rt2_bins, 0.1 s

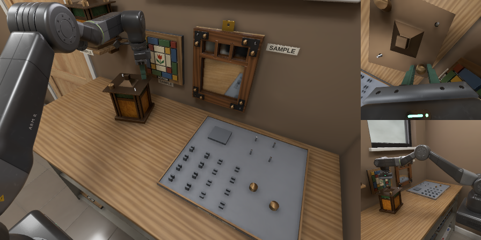R 772 216 193, 0 0 -100, 75 66 0, 32. Base. Camera 187 -341 596, 64 40 -66, 51 -86 -3

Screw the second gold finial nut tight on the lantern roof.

0 128 128 128 128 128 129 255 128 128 128
